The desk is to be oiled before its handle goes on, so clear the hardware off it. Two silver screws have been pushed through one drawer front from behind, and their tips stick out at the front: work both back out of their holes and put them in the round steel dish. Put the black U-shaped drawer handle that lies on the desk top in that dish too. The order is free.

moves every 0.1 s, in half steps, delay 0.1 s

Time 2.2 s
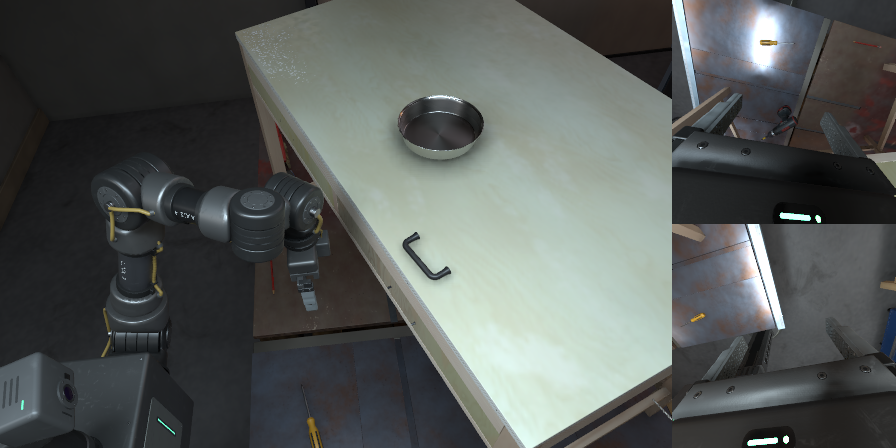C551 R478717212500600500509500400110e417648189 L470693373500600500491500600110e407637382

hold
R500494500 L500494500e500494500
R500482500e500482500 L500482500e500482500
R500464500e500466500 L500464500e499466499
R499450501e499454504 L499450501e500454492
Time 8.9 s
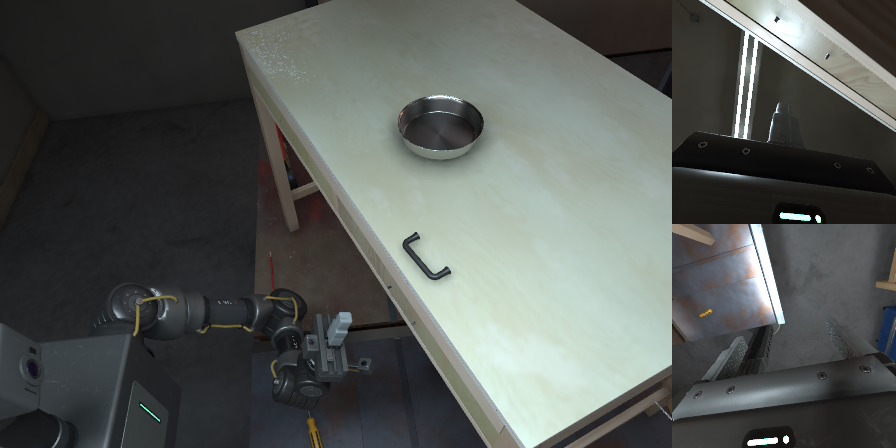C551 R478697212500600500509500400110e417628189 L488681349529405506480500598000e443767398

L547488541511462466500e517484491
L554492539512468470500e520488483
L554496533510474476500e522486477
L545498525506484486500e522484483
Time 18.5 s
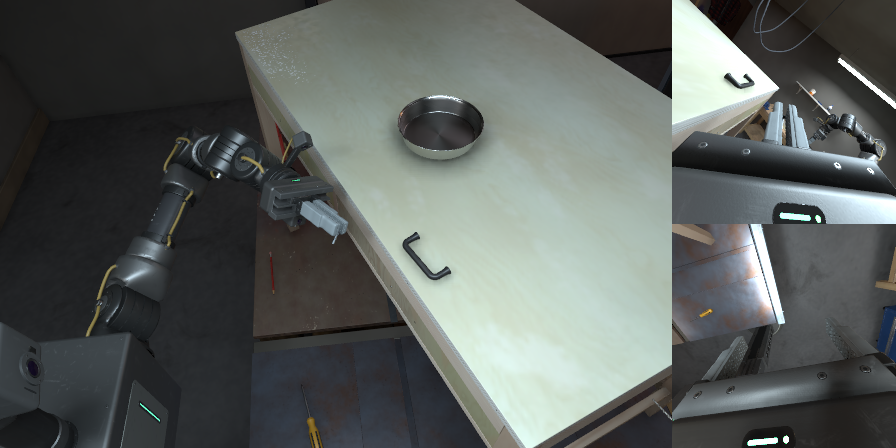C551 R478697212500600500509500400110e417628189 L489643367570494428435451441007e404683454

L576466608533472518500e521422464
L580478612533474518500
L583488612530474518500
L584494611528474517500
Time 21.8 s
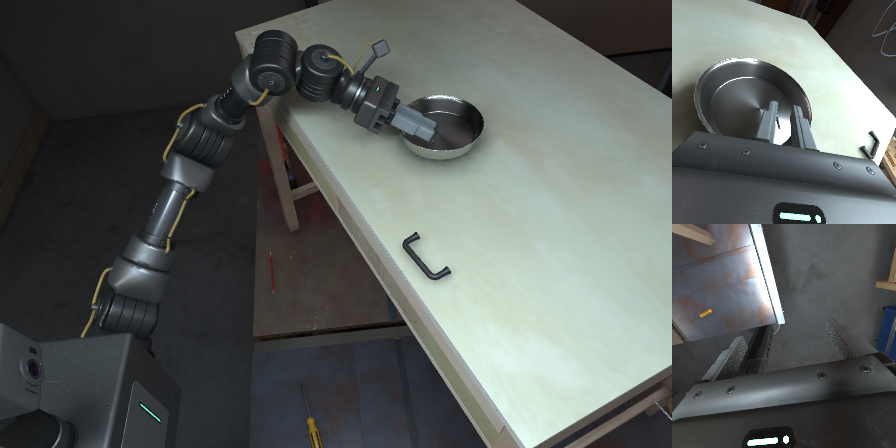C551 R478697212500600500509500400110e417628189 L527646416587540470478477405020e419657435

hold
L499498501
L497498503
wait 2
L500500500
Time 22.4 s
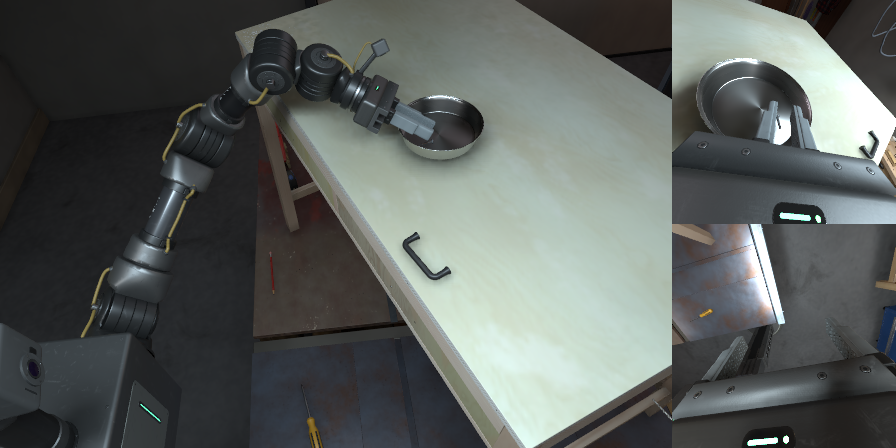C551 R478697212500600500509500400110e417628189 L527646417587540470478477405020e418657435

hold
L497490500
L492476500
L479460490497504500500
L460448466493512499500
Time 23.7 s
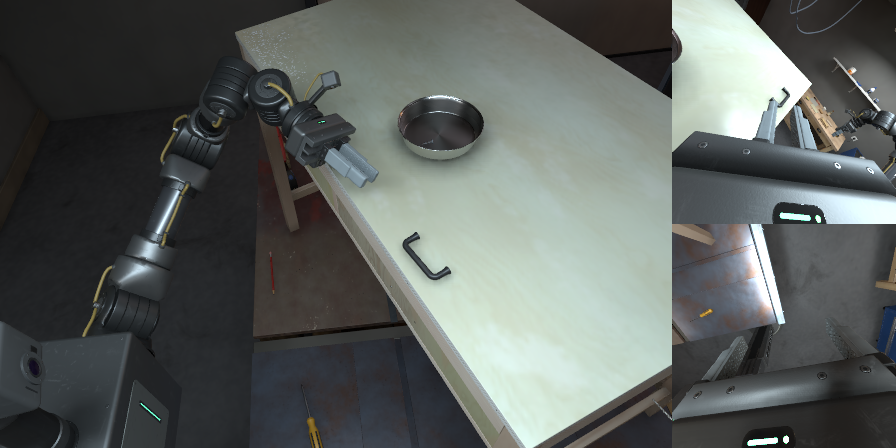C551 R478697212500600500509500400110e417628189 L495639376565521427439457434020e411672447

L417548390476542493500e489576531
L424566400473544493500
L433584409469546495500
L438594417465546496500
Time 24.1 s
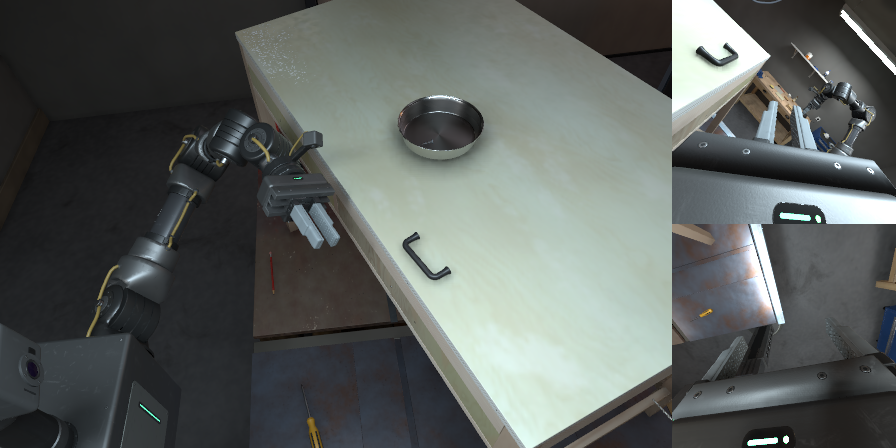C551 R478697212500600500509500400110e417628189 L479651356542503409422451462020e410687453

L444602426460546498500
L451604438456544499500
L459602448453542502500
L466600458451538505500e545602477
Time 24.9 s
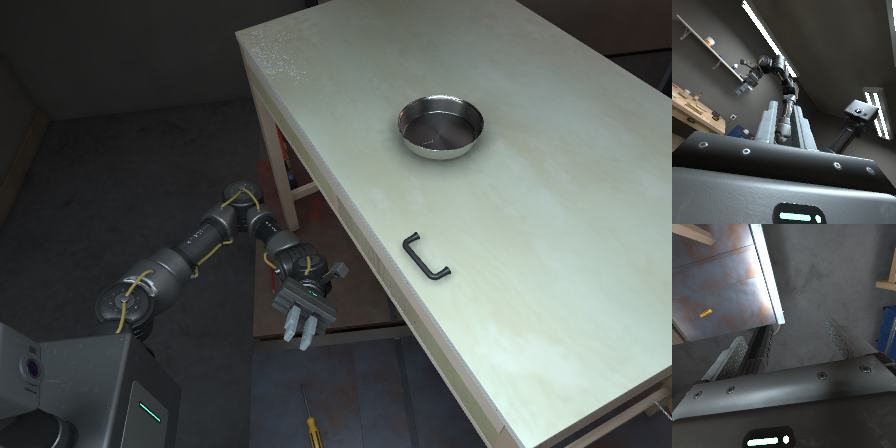C551 R478697212500600500509500400110e417628189 L468689339495444417424449539020e424730444

L571546528446526509500
L587536540446524509500
L599524550446522509500
L604514557446522512500
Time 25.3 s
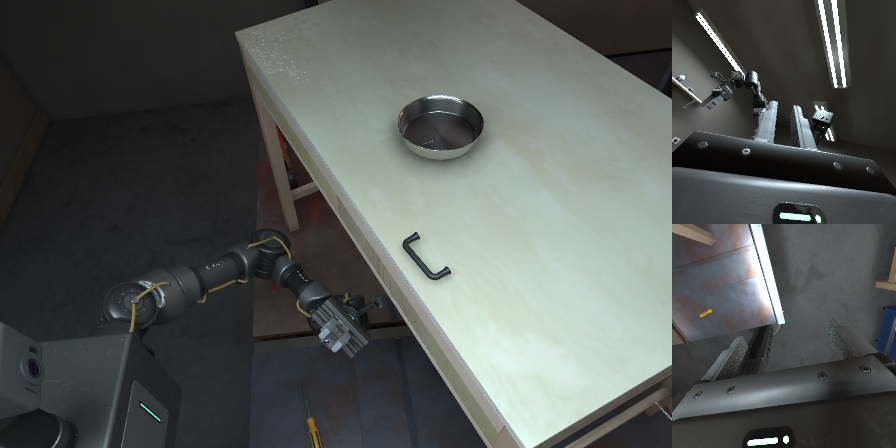C551 R478697212500600500509500400110e417628189 L484697346487418444436464568020e435755422

L605506561445520513500
L602498564446520515500
L595490563449518515500
L585482559453518513500
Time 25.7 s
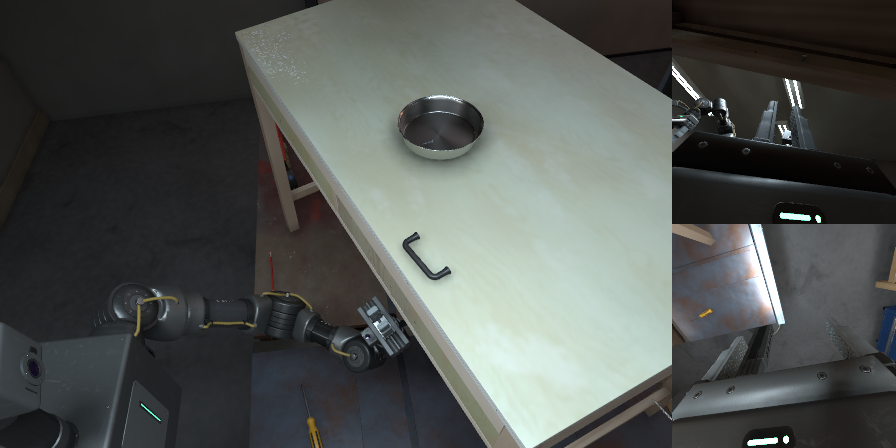C551 R478697212500600500509500400110e417628189 L504698358490403478448486584020e443770389

L567466546462514510500
L543444531476510507500
L520432517489506503500
L504434510
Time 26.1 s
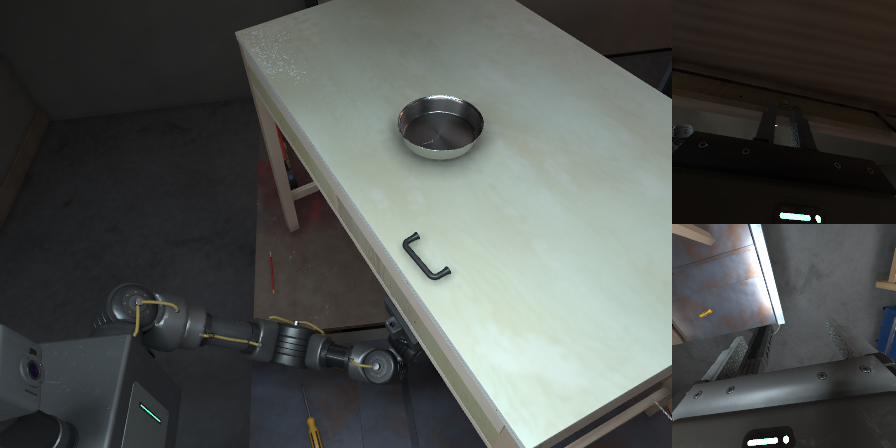C551 R478697211500600500509500400110e417628189 L514689364494400496455499589020e450766377

L497448503
L497458500e512480523
L497472497
hold
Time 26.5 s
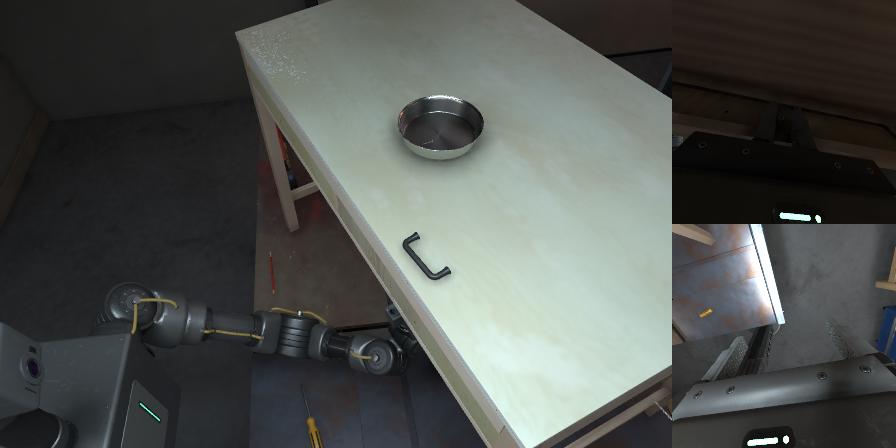C551 R478697212500600500509500400110e417628189 L513680365494400497455500589020e452762380

hold
hold
hold
hold
hold
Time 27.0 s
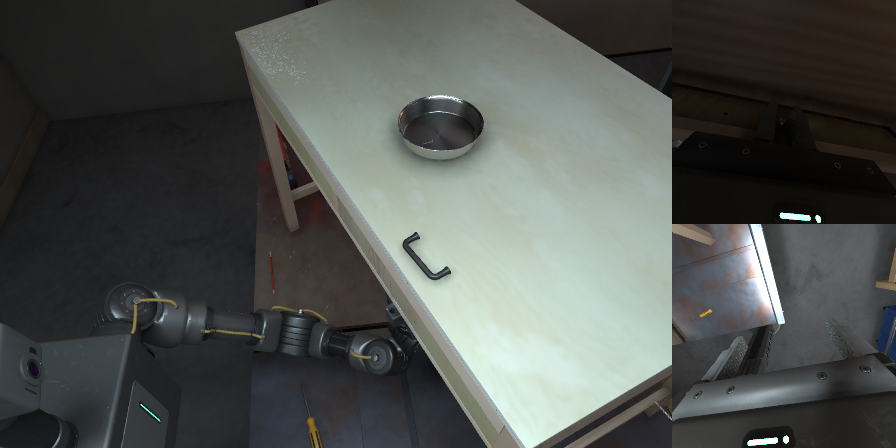C551 R478697212500600500509500400110e417628189 L513680365494400497455500589020e452762381

hold
L500498503
hold
hold
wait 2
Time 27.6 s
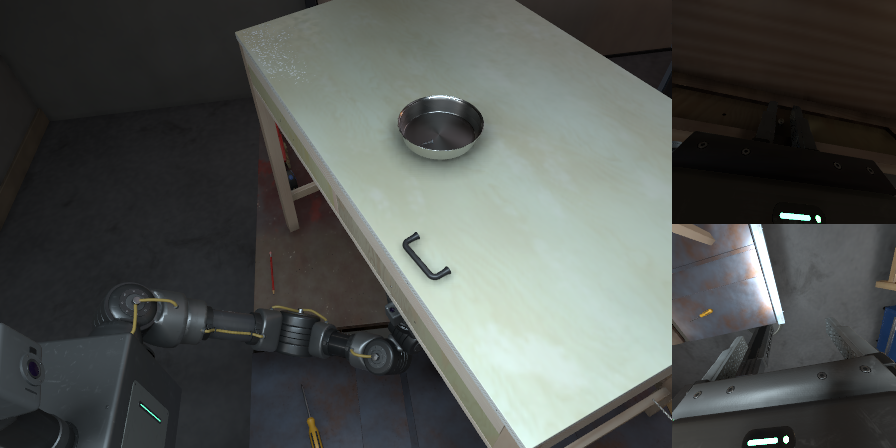C551 R478697212500600500509500400110e417628189 L513680365494400497455500589020e452762381

L494500497
L490500493
L487502493
L489500494
L490500496
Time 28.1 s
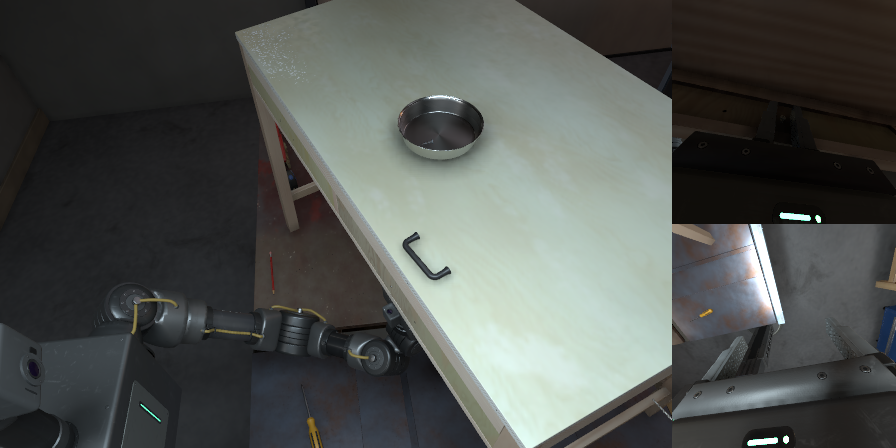C551 R478697212500600500509500400110e417628189 L512680364495400497455500589019e451763382

L490500496500500500480
hold
hold
hold
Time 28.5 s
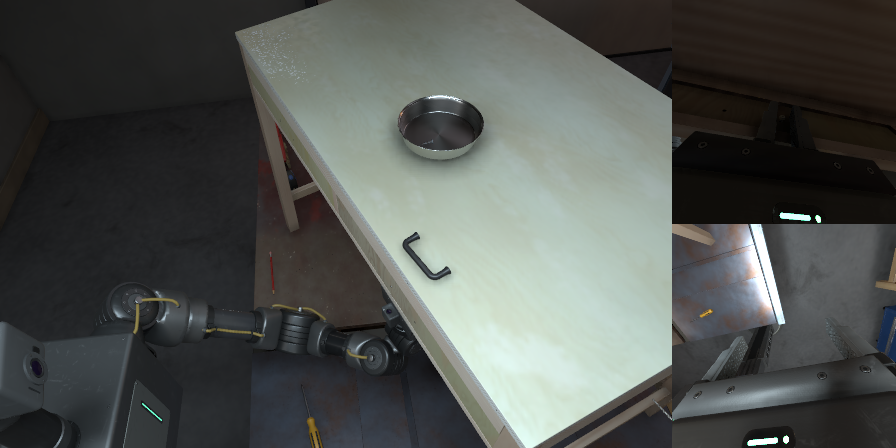C551 R478697212500600500509500400110e417628189 L512680364495400497455499590008e451764383

hold
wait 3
L499498496499498501500
L507498501496498504500
L518500507494500509500
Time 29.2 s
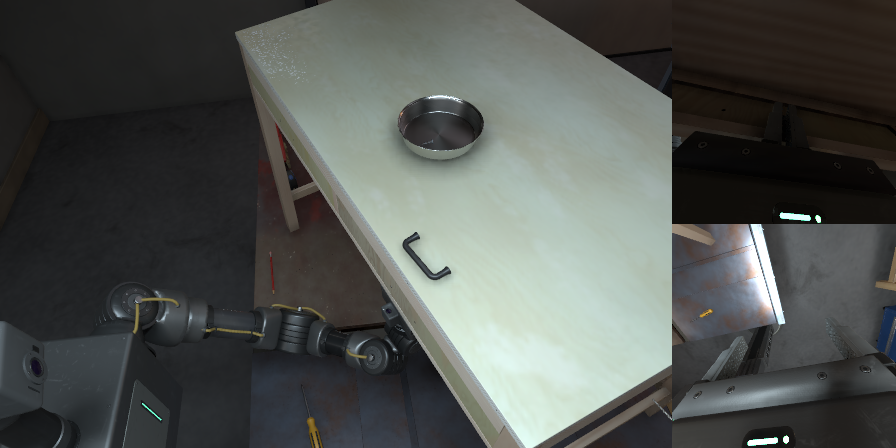C551 R478697212500600500509500400110e417628189 L512680364496400497455500589007e451764382

L530500512493500513500
L537506519493500513500
L540514522492500514500
L528538517493500516500
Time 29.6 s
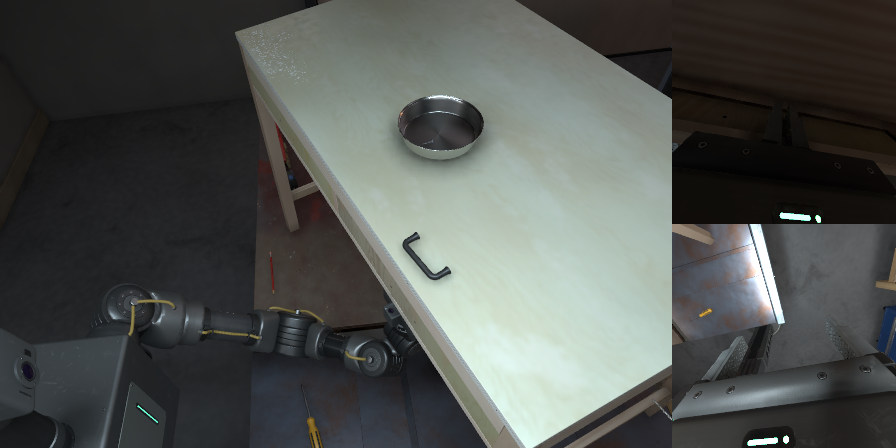C551 R477697211500600500509500400110e417628189 L516680366502400501455500589007e451764381

L509562506496500513500
L487576493500496511500
L472574483509492508500
L446554467526486505500
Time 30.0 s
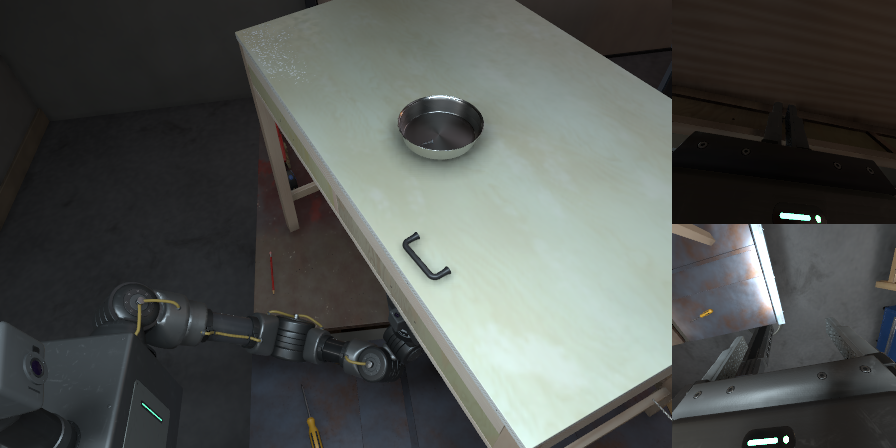C551 R478697212500600500509500400110e417628189 L518693367512401503454497589007e444772382

L423530455541480501500
L403506450552478498500e443476657
L395486450555478495500e449446669
L391468451557480494500
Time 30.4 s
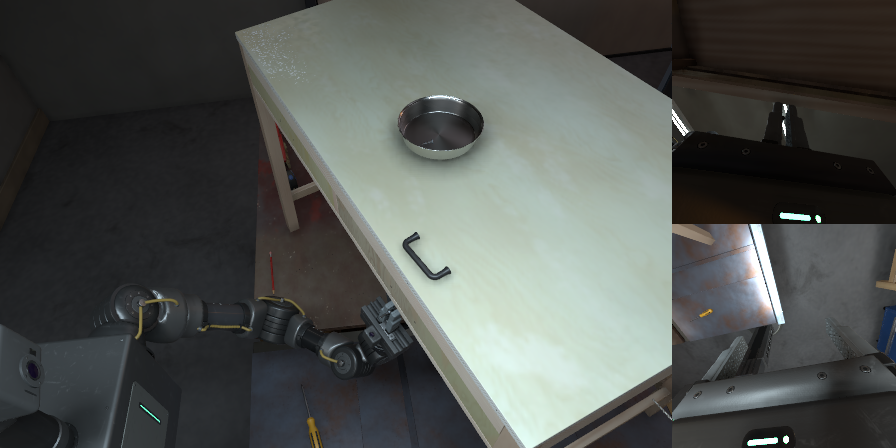C551 R478697211500600500509500400110e417628189 L505698359514403482444477580007e435772401

L392456450557480494500
L398448453558480492500
L406444458558482492500
L419442471559482494500
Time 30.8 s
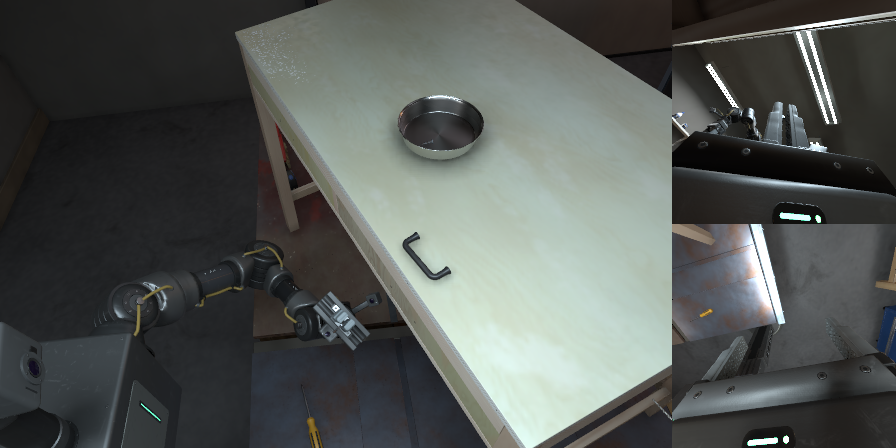C551 R478697212500600500509500400110e417628189 L481690349516418445432450553007e423749436

L436438482557482494500
L456434496557482494500
L476428507558480495500
L495424520557478497500
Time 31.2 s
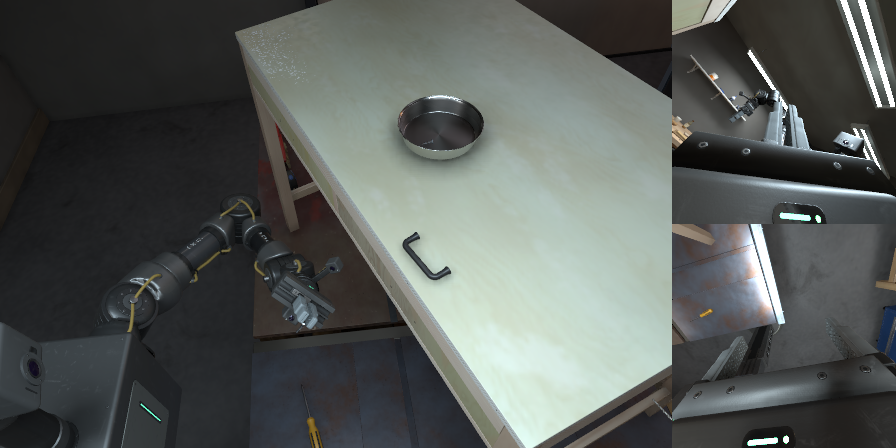C551 R478697212500600500509500400110e417628189 L470679346521440423425439527007e416731448

L504420530555478498500
L516416544554474502500
L526412559551472505500
L536412575548470505500e489410500
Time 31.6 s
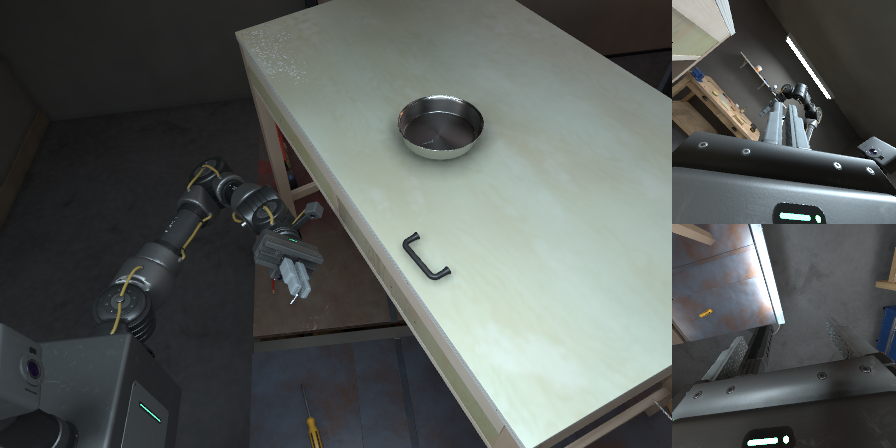C551 R478697212500600500509500400110e417628189 L472661353536477410423437485007e405703456

L543414584544470507500
L555422593541470507500
L562430597538472504500
L572444601535472501500
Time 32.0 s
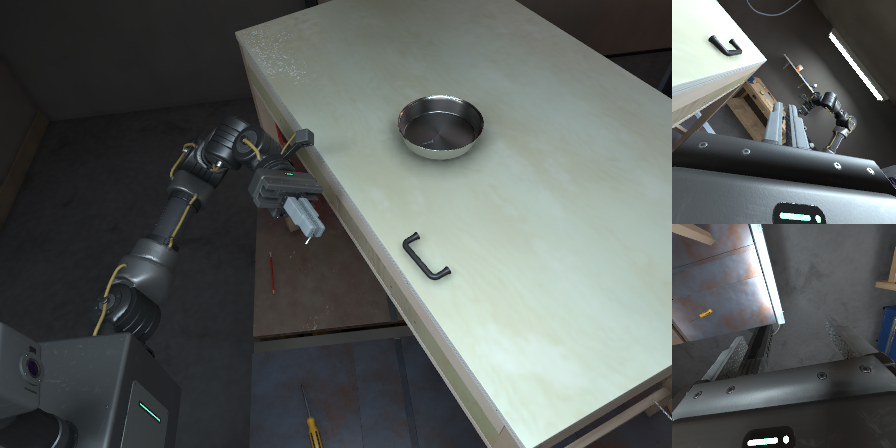C551 R478697212500600500509500400110e417628189 L481644371554505416432444453007e408686453

L579454603534472500500
L586466607535472498500
L589474607537472497500
L593484608537468497500e512404448
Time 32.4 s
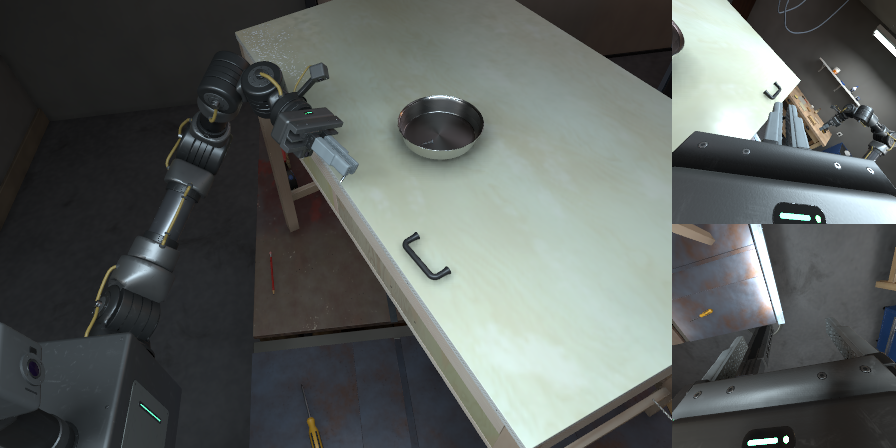C551 R478697212500600500509500400110e417628189 L496635392568522430442458430007e413668445

L594492609540466497500e508402441
L590500611542464500500e516408432
L580504604541466501500e528422426
L563508581533472501500
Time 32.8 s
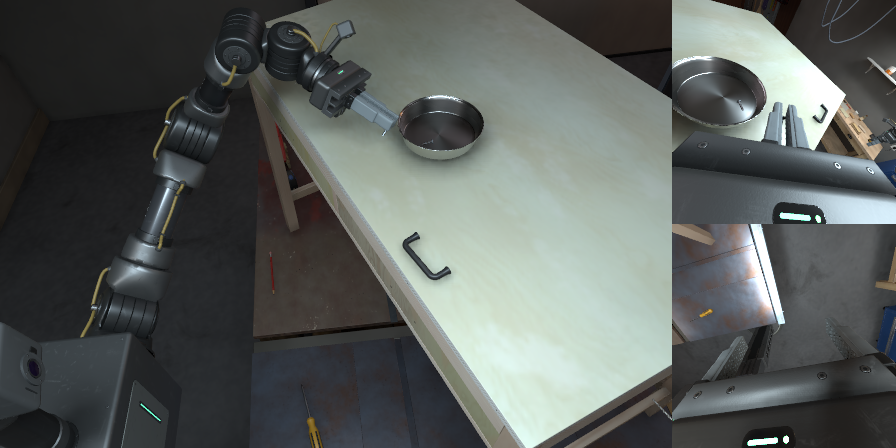C551 R478697212500600500509500400110e417628189 L514633414581537454459479411007e416650432

L541508555524482501500
L523508528513490501500
L509504511
hold
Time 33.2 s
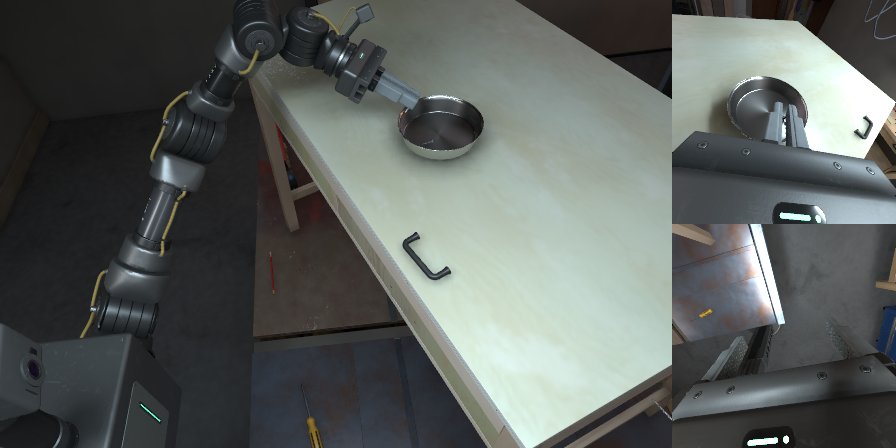C551 R478697211500600500509500400110e417628189 L521634423585542469469491405007e418645426

hold
hold
hold
L503500497
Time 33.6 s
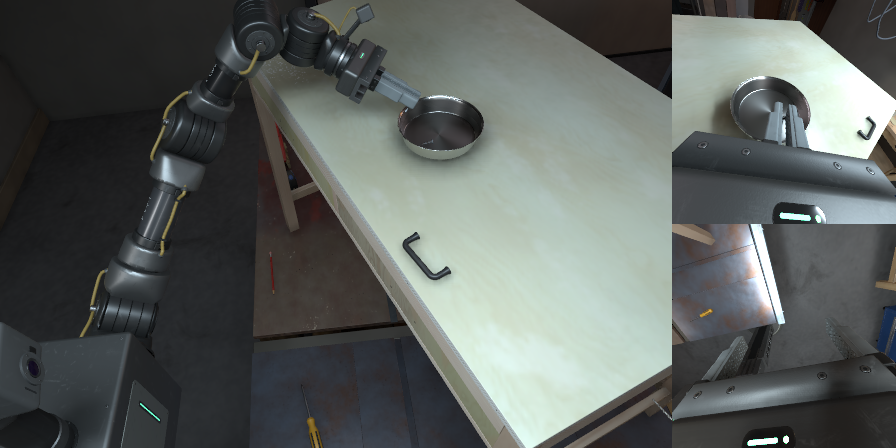C551 R478697212500600500509500400110e417628189 L521634424585542469470492405007e418645426

L504500496
hold
L501500499
hold
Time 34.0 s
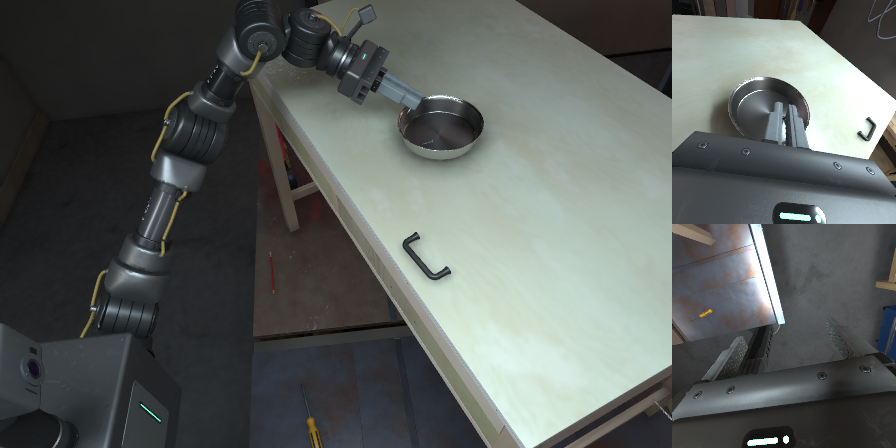C551 R478697212500600500509500400110e417628189 L522634423585542469470492405007e419645426

hold
L503514497
L508530494
L511540494
L511544497
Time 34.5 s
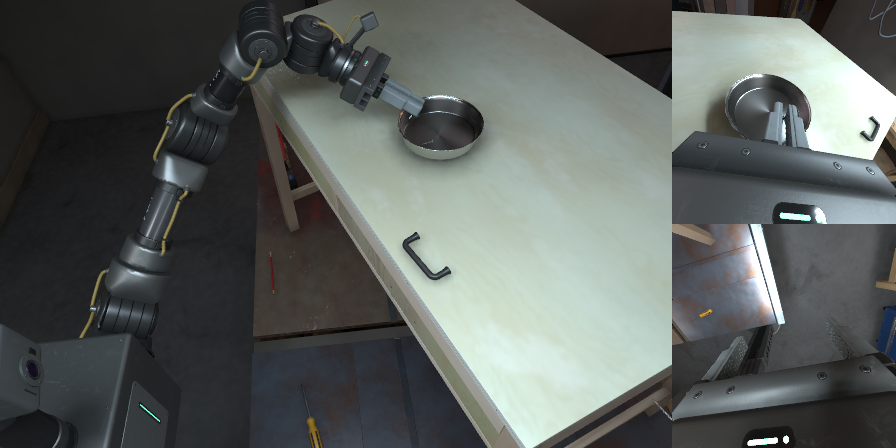C551 R478697211500600500509500400110e417628189 L523639422585543469470492405007e419650430

L510538499
L508528497
L504516496
L501504496500500500513
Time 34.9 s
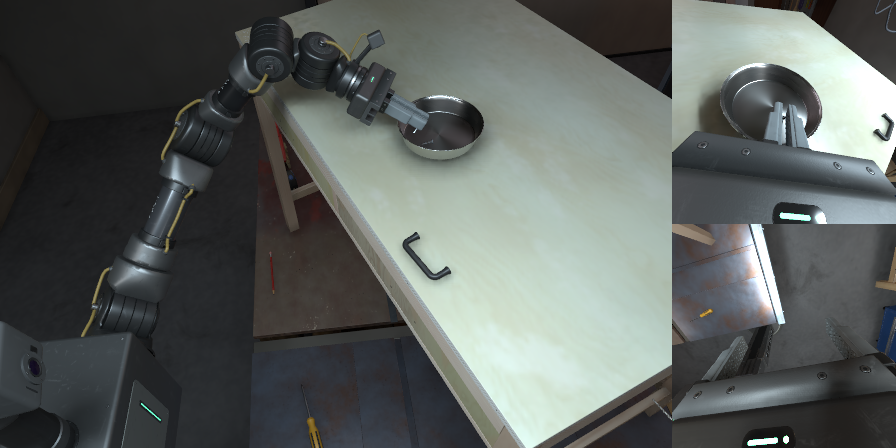C551 R478697212500600500509500400110e417628189 L525645422585542469470491405007e419655434

hold
L499500499
hold
hold
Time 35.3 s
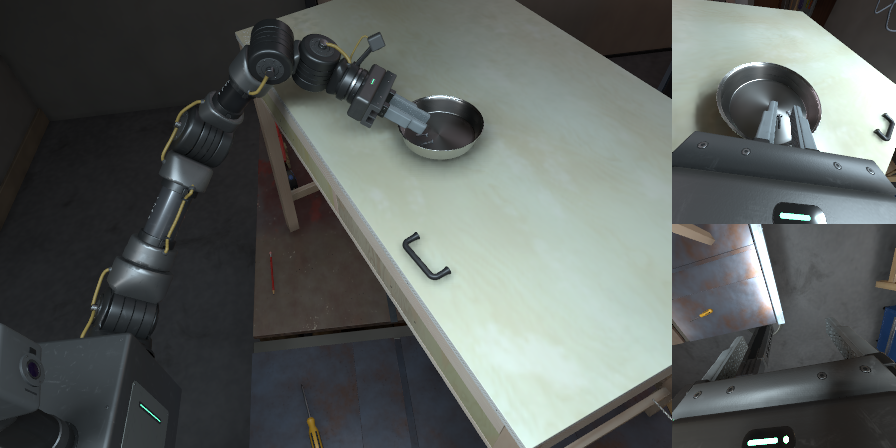C551 R478697212500600500509500400110e417628189 L525645421585543469470492405020e419655434

hold
hold
hold
hold
hold
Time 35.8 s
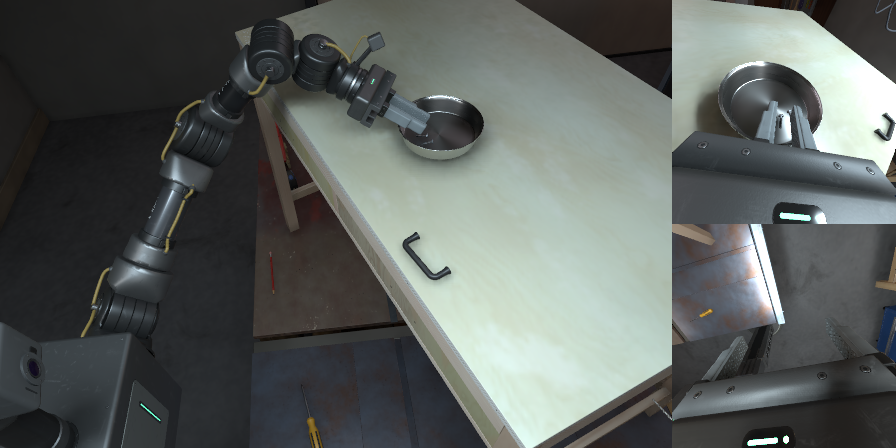C551 R478697212500600500509500400110e417628189 L525646421585543469470491405020e419655434

L499500501
L499500504
hold
hold
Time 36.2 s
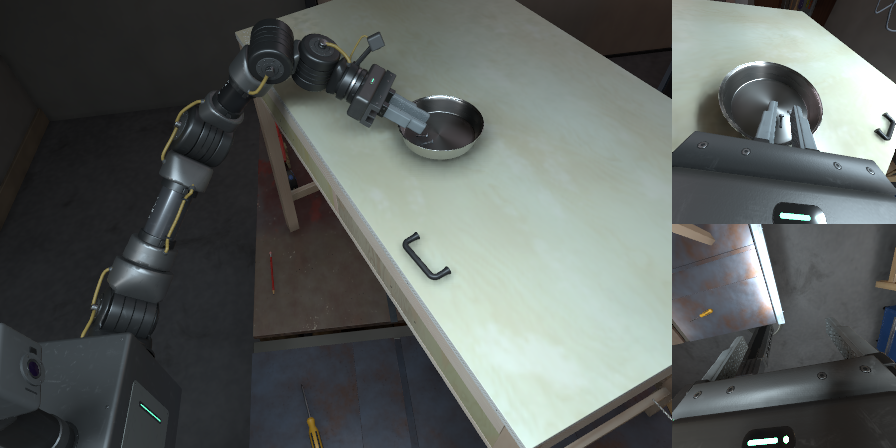C551 R478697212500600500509500400110e417628189 L525646422585543469470491405020e418655435

L499498499
hold
L499496499
L494484500
L490466499500502500508
